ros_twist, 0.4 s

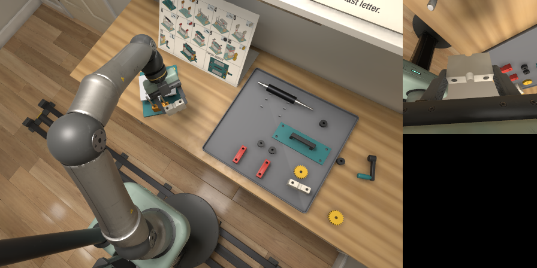R 447 157 176, -24 -40 -88, 85 -53 1, 71. Base. Camera 267 -207 958, 17 27 -95, 54 -83 -14

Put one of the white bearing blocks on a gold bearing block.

twist: {linear: {x: 0.004, y: 0.232, z: 0.063}, angular: {x: 0.01, y: 0.00, z: -0.58}}
gripper: {position: 0.059}
cmd_vel: {linear: {x: 0.000, y: 0.000}, angular: {z: 0.000}}
